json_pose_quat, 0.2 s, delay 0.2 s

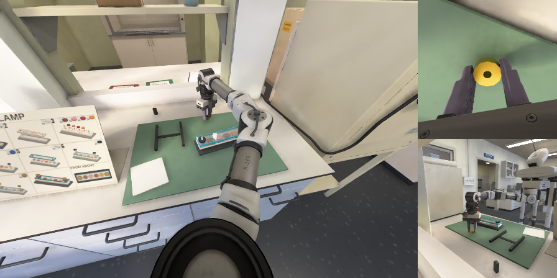R 903 44 37, 0 0 -100, 76 -65 0, 30. Base. Head 3 46. Camera 252 4 518, 70 3 -71, 5 -100 0
{"arm": {"position": [0.903, 0.044, 0.037], "rotation": [0.001, 0.908, 0.418, 0.000], "gripper": 0.030}, "base": [0.000, 0.000, 0.000], "head": [0.047, 0.795]}

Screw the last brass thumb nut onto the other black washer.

{"arm": {"position": [0.859, 0.045, 0.077], "rotation": [0.001, 0.726, 0.688, -0.002], "gripper": 0.021}, "head": [0.050, 0.795]}
